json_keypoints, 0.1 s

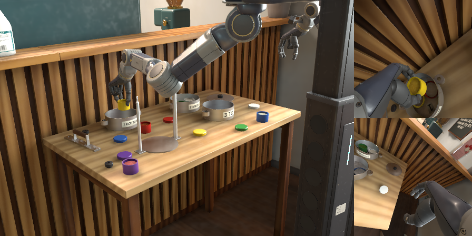R 401 -318 256, 0 0 -100, 100 0 0, 53, tips 15 13 124, 24 81 125, 6 81 125, -10 40 66, -22 39 59. L 644 393 104, 0 1 -100, -99 -17 0, 45, tips 15 -18 124, 24 -78 125, 6 -77 125, -10 -41 57, -21 -41 52. Base. Camera -805 948 579, 82 -46 -34, -50 -87 -2
{"right": {"points": [401.1, -317.9, 375.9, 364.3, -318.1, 256.0, 437.3, -318.0, 255.8], "thumb": [15.4, 12.7, 124.4], "index": [23.9, 80.8, 125.5], "middle": [6.1, 80.8, 125.3], "ring": [-9.9, 40.0, 66.2], "little": [-21.7, 39.1, 59.3]}, "left": {"points": [644.4, 392.4, 223.7, 612.4, 387.5, 103.7, 676.5, 398.5, 103.8], "thumb": [15.0, -17.6, 124.2], "index": [23.8, -77.9, 125.2], "middle": [5.9, -77.4, 124.8], "ring": [-9.7, -41.3, 57.4], "little": [-21.4, -40.6, 52.3]}, "base": [0.0, 0.0, 0.000]}

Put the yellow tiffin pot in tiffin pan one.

{"right": {"points": [401.1, -318.0, 375.7, 364.4, -318.3, 255.8, 437.2, -318.2, 255.6], "thumb": [15.3, 12.9, 124.3], "index": [23.9, 80.9, 125.5], "middle": [6.0, 80.4, 125.3], "ring": [-9.9, 40.0, 66.3], "little": [-21.6, 39.1, 59.4]}, "left": {"points": [632.7, 432.5, 224.3, 608.1, 432.4, 104.2, 658.2, 434.2, 104.4], "thumb": [15.0, -34.6, 121.2], "index": [22.6, -67.9, 123.6], "middle": [5.9, -69.6, 123.1], "ring": [-9.7, -42.1, 55.8], "little": [-21.4, -41.4, 50.7]}, "base": [0.0, -0.1, 0.000]}
